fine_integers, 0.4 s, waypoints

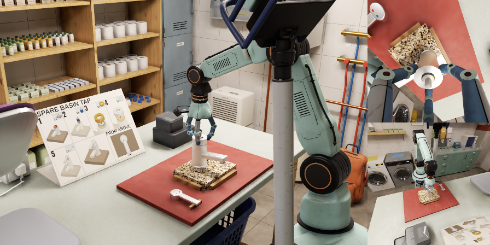R 433 158 163, 0 -1 -100, 76 -65 1, 49, tips 0 -33 146, 27 16 145, -29 16 146. Base. Camera -744 886 773, 81 -45 -37, -48 -87 1
43315,15838,16305,28430,13078,-134,4904,0,-3304,14558,2740,1564,14532,-2861,1640,14567,0,0,0

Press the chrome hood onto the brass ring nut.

43307,15825,15220,28499,13112,-95,3424,0,-45,13034,-977,-616,12094,972,-807,12066,17,-2,-2
